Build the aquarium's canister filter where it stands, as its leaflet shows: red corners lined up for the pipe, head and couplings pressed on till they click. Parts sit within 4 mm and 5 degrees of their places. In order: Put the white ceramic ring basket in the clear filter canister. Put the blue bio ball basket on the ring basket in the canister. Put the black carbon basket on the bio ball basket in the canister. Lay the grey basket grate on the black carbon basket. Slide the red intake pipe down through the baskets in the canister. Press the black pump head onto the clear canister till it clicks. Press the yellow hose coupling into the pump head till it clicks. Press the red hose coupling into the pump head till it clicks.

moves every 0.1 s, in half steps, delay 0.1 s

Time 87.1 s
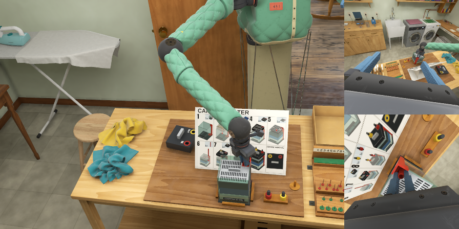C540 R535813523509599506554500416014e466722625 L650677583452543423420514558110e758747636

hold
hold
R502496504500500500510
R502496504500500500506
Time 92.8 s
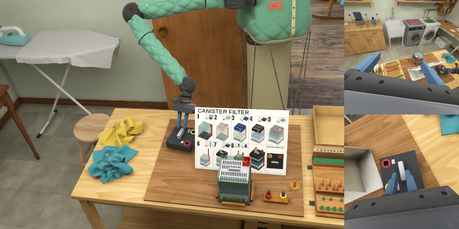C540 R465829604475582448409500542033e416717721 L650677583452543423420514558110e758748637

R489532479
R494518485
R498508496
hold
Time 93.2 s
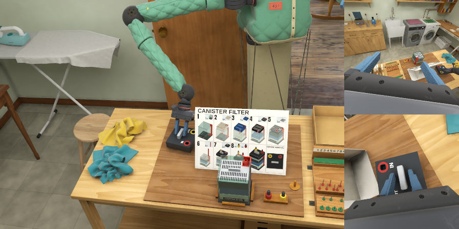C540 R463835599475582448409500542035e416718714 L649677583452543423420514558110e758748637

R502496504
hold
R501496502500498500464
hold
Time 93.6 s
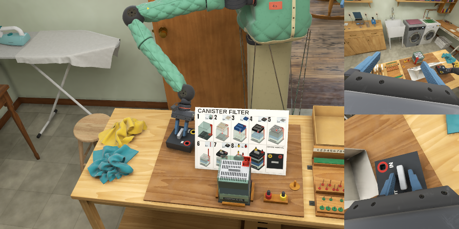C540 R463835600475582448409500542035e416718714 L649677583452543423420514558110e758747637

R501496502
hold
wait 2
R503494501
R501482502
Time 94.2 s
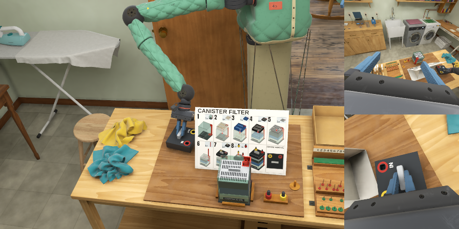C540 R462835600476582448409500542016e416718714 L649677583452543423420514558110e758748637

R501464502
R503430501
R505398504
R505376504
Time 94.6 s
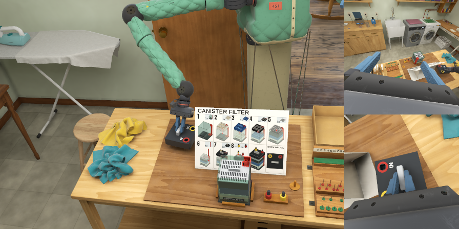C540 R462827600476582448409499542016e416717718 L649677583452543423420514558110e758747637

R504366503e499494550
R503376501e502502539
R501392497e500504527
R496406488
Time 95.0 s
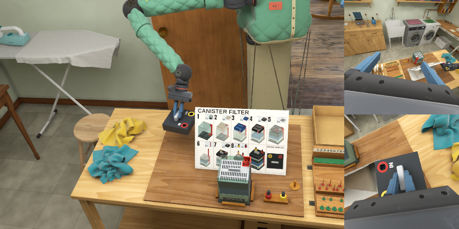C540 R463802600476582448409499542016e415716731 L650677584452543423420514558110e758748637

R493422474498496501500
R485434440497484499500
R479446410497470499500
R479456385496456500500
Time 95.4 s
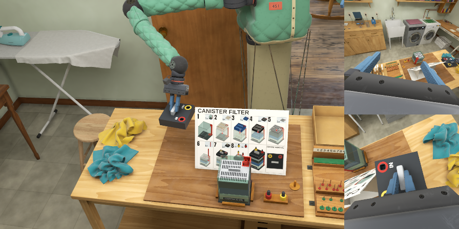C540 R460789591480582446406500534016e415715732 L649677583452543423420514558110e758748637

R487464374496446500500
R501472374497444499500
R513472372497442499500
R527478378496442500500e520488373 Le494506496
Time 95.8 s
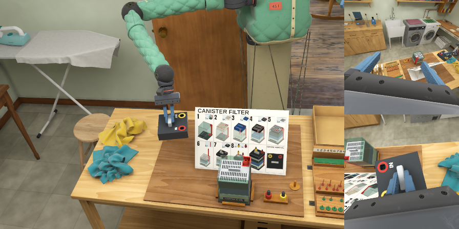C540 R458784565503582443400501496016e416714717 L649677583452543423420514558110e758748637

R541480378496442500500
R556482381497442499500
R573492393499442498500
R588494401497440499500
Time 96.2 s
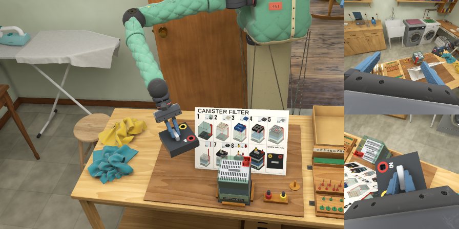C540 R467782539528581449411502455016e421712693 L649677583452543423420514558110e758748637

R599496413497442499500
R610498430497444499500
R615500443499444498500e574522372 Le494508496
R625502454499442498500e581524373
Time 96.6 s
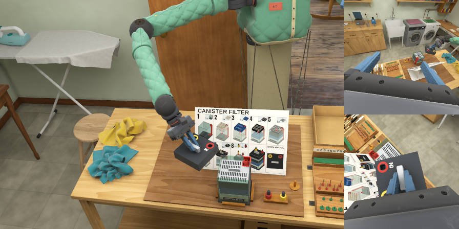C540 R488784521548580464438502422016e431714667 L649677583452543423420514558110e758748637

R626502465499444498500e586526379 Le491508496
R617508478499454498500e579528399
R605508486499464498500e572524413
R583512496499478498500e559522431
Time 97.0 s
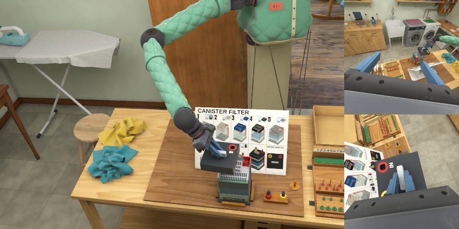C540 R515787513559580486473503404016e448718642 L650677583452543423420514558110e757747636

R564510498500488500500
R535510502500496500500
R515510503
R502504504
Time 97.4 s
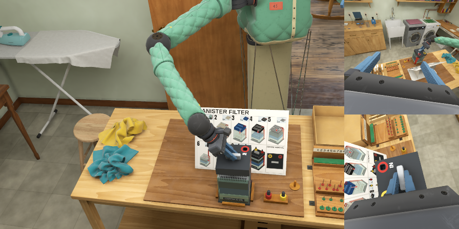C540 R524790513560579490479503402016e452720638 L649677583452543423420514558110e757747636

hold
hold
hold
R502492504502498499500
hold
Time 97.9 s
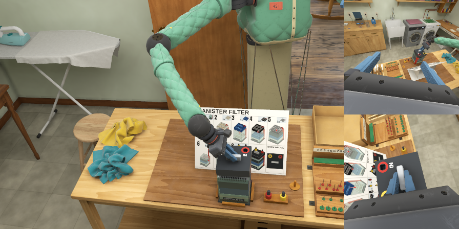C540 R524791513560579490479503402016e452721638 L649677583452543423420514558110e757747636

hold
R499496503
R499498503
R499502503
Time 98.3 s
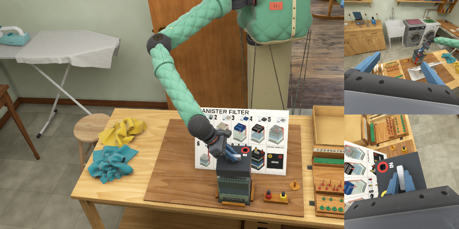C540 R524792513560579491480504402016e453721637 L649677583452543423420514558110e757747636

R501500502
R498498501
R498494501
R498494501
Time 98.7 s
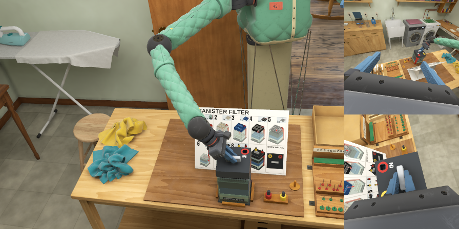C540 R524794512560579491480504402016e453722637 L649677583452543423420514558110e757747636

R501496502
R502498504497500504500
R505500506496500506500
R505500506496500505500
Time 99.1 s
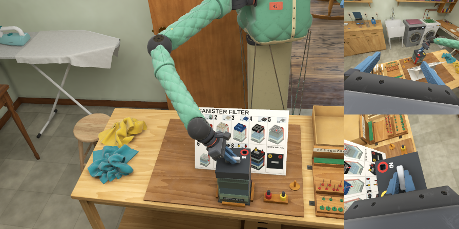C540 R524795512559580490480503402016e453722637 L649677583452543423420514558110e757747636

R503500505497500504500
R500498504
R502498504
hold
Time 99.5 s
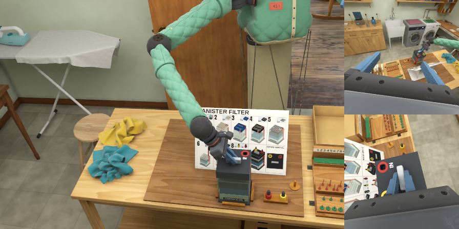C540 R524796512557582488480500402016e453722638 L649677583452543423420514558110e757747636

hold
hold
R500502504
R500506504
R500512504
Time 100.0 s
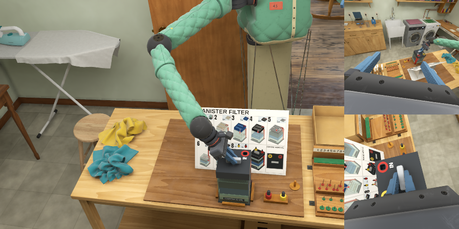C540 R524796512557581488480500402016e453722637 L650677583452543423420514558110e757747636

R502516504
R502520504
R502522504
R500522504
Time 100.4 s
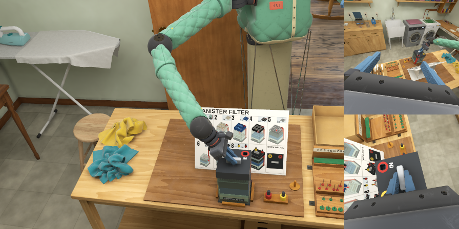C540 R524796512557581488480500402016e453722637 L650677584452543423420514558110e757747636

hold
R500516504
R500510504
R500502504
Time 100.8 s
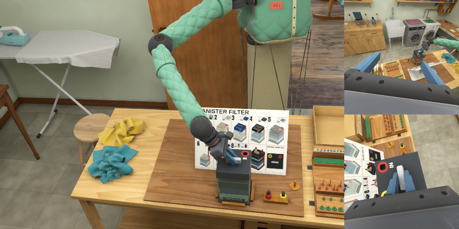C540 R524796512557581488480500402016e453723637 L650677583452543423420514558110e757748636

R500496504
R500492504
R500490504
hold
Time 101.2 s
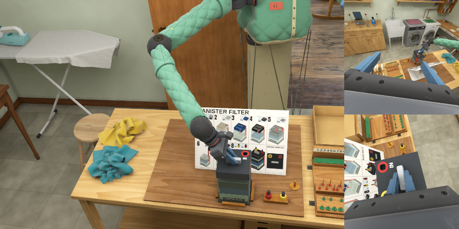C540 R524796512557581488480500402016e453722638 L649677583452543423420514558110e757747636

hold
R500486504
hold
hold
R502488504500500500526
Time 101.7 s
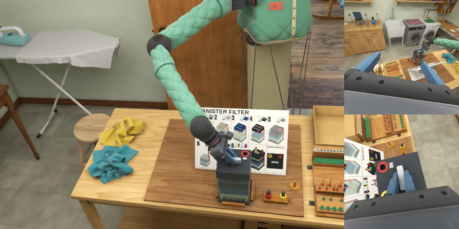C540 R524796512557581488480500402016e452722638 L649677583452543423420514558110e757747636

hold
hold
hold
hold
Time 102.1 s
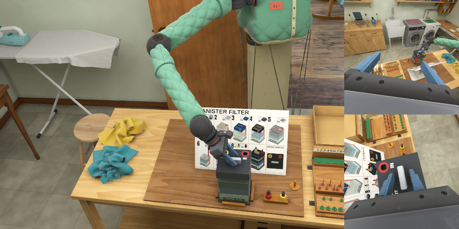C540 R524795513557581488480500402042e452722638 L649677584452543423420514558110e757747636

hold
R496492502
R489480505
R483464506e504488495
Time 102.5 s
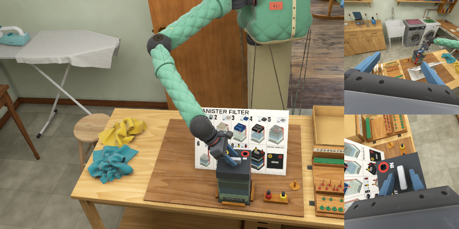C540 R524795513557581488480500402042e452722638 L649677583452543423420514558110e757747636

R480454508 Le501504502
R497452508501508502500
R530454502501520502500
R559470497500534504500
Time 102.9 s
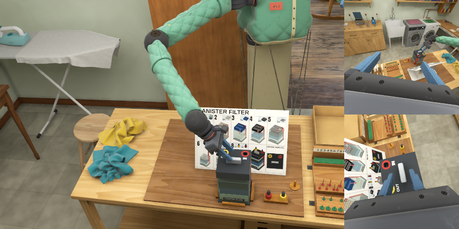C540 R521787514556582487477500403042e450717640 L649677583452543423420514558110e758747636

R578488494500548504500
R584504493502556504500
R581518492502556504500e542458458
R573528494501554502500e552456449
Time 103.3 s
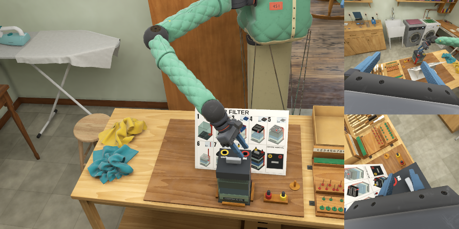C540 R535785512547583471448500415042e451711639 L650677583452543423420514558110e758747637

R565536496501552502500e559464445
R565546496504552503500e566480441
R561550496504552503500e565516442
R559556497504552503500e558558448
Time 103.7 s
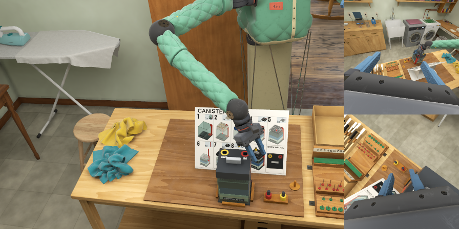C540 R550793510532585457420500440042e460701630 L650677583452543423420514558110e758747636

R561572496504558503500e566584444
R560582494503564501500e583582439
R560594494503568501500e602574432
R555592494503564501500
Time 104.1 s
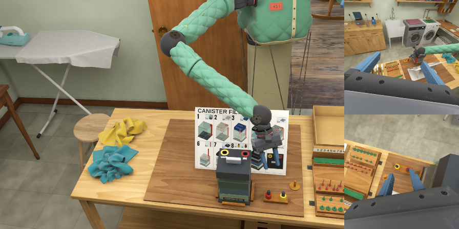C540 R562808508511586451403500477042e472714620 L650677583452543423420514558110e757747636

R545586495503552501500
R533576494503536501500
R516554492502518499500
R504536491500506500500e545530482
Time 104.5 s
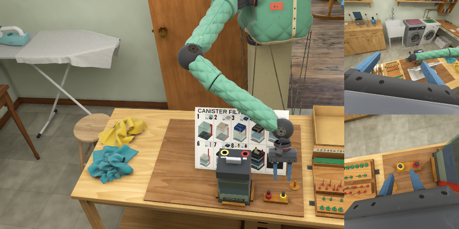C540 R572826506492587452401500515042e489725611 L650677583452543423420514558110e757747636

R496520493
hold
hold
hold
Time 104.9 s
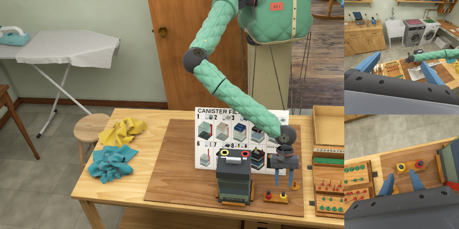C540 R572832504491587452402500517042e493728609 L650677583452543423420514558110e758747636

hold
hold
R495498503
hold
hold
